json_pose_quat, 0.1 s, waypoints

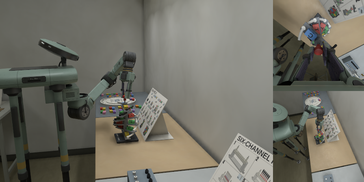R 501 -154 1142, -19 -14 -97, 57 -82 1, 25. Base. Camera 42 -1591 1478, 34 92 -20, 93 -35 -2
{"arm": {"position": [0.501, -0.154, 1.142], "rotation": [0.040, 0.947, 0.297, -0.115], "gripper": 0.025}, "base": [0.000, 0.000, 0.000]}

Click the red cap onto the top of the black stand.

{"arm": {"position": [0.501, -0.154, 1.134], "rotation": [0.034, 0.948, 0.294, -0.114], "gripper": 0.001}}
